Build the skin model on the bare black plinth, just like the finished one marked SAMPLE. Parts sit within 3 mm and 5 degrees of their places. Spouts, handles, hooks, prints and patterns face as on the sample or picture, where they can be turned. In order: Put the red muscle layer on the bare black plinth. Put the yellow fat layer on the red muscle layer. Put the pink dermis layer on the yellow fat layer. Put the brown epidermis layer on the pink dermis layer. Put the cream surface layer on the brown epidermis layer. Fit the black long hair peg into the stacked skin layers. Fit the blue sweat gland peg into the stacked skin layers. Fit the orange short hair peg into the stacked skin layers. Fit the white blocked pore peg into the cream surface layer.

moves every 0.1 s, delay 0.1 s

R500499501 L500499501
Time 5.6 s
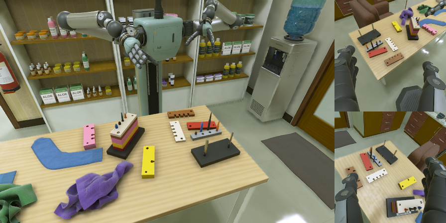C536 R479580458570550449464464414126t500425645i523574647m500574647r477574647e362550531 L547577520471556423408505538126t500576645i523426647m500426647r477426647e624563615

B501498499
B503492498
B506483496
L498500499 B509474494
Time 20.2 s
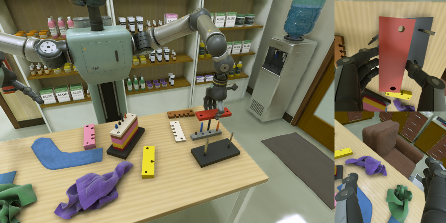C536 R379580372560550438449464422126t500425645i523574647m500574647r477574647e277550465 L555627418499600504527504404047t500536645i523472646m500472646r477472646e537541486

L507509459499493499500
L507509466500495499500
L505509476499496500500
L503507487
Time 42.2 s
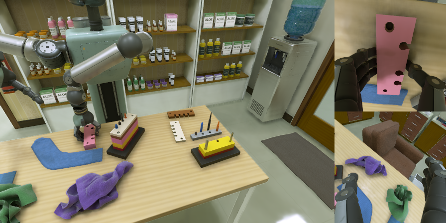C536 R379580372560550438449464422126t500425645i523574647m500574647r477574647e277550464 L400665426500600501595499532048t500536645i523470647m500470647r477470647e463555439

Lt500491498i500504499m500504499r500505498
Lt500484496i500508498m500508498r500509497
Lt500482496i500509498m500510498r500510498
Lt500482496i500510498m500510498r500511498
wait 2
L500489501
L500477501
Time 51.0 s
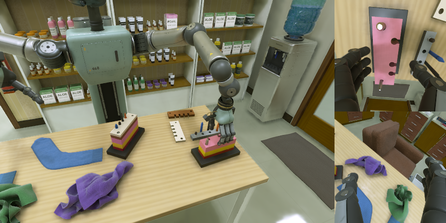C536 R379581371560550438449464422126t500425645i523574647m500574647r477574647e277550465 L555638405499600500465500594077t500548645i523453647m500453647r477453647e535547478

L479493547500504500500e522490549
L478500549500504500500e520497549
L477505548500504500500e518504547
L477508547500504500500e514506542
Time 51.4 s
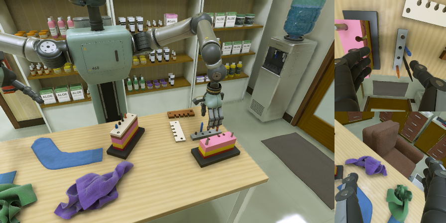C536 R379580372560550438449464422126t500425645i523574647m500574647r477574647e277550465 L546635426499600499470501596077t500548645i523453647m500453647r477453647e545545500

L477509548500504500500e512508541
L477510548500503500500e510512541
L478510546500503500500e508515538
L478511545501504500500e507517536
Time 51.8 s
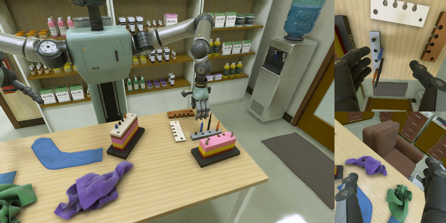C536 R379580372560550438449464422126t500425645i523574647m500574647r477574647e277550465 L537639446500600498475502597077t500548645i523453647m500453647r477453647e550550519

L479512543e505517533
L481515540500503500500e503518532
L481518537500503500500
L483520534500502500500
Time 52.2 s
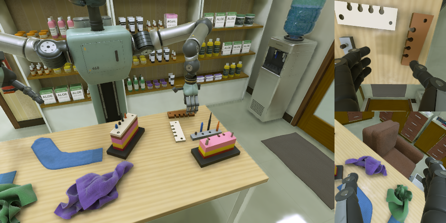C536 R379580372560550438449464422126t500425645i523574647m500574647r477574647e277550465 L528646464500600498481502598077t500548645i523453647m500453647r477453647e552559534

L486522529501502500500
L489525522
L493525514500501500500
L497519507e501513505
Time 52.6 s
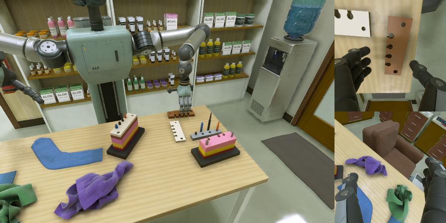C536 R379580372560550438449464422126t500425645i523574647m500574647r477574647e277550464 L523656476500600499483501599077t500548645i523453647m500453647r477453647e552567540

L499512504e500510500
hold
hold
L500499500
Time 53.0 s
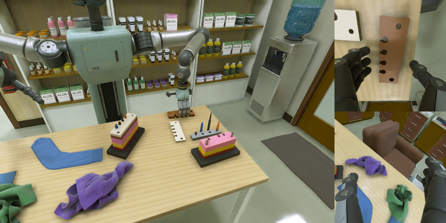C536 R379580372560550438449464422126t500425645i523574647m500574647r477574647e277550464 L522661477501600499483501599077t500548645i523453647m500453647r477453647e552570541

hold
L499503501t500496500i500503500m500503500r500503500
L499509501500501501500t500493500i500507500m500507500r500506500
L499512500t500490500i500510500m500510500r500510500
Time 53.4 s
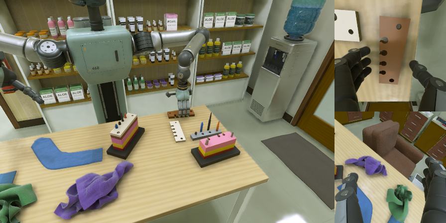C536 R379580372560550438449464422126t500425645i523574647m500574647r477574647e277550464 L522662477500600499483501599075t500547645i523455647m500454647r477454647e552570541

L499512501500500501500t500490500i500511500m500511500r500511500
L499509501t500489500i500512500m500511500r500512500e501506500
Lt500489500i500512500m500512500r500512500
Lt500498500i500501500m500501500r500501500
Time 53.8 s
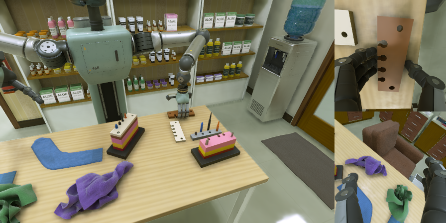C536 R379580372560550438449464422126t500425645i523574647m500574647r477574647e277550464 L522666477499600499484501599049t500535645i523469647m500468647r477468647e552572540

Lt500493498i500502499m500502499r500502499
Lt500486496i500505498m500505498r500505498
Lt500483495i500508498m500508498r500508498
Lt500484496i500508498m500508498r500508498
Lt500483496i500511498m500511498r500510498
